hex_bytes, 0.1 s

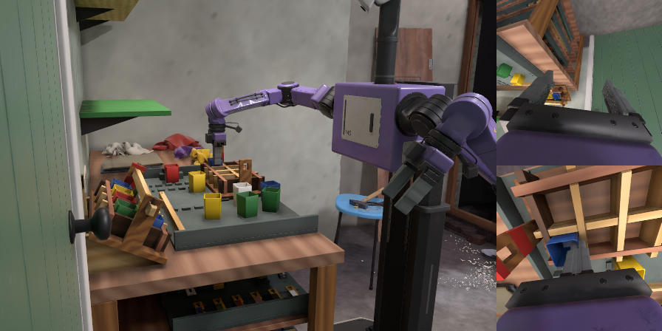R -124 373 1682, -1 100 2, 34 3 -94, 2. L 310 260 838, -57 82 5, -8 0 -100, 94. Base. Camera 470, 0 23 97, 100 -1 0

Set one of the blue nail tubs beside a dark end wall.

800800800800800800FFF800800800800800800000800800800
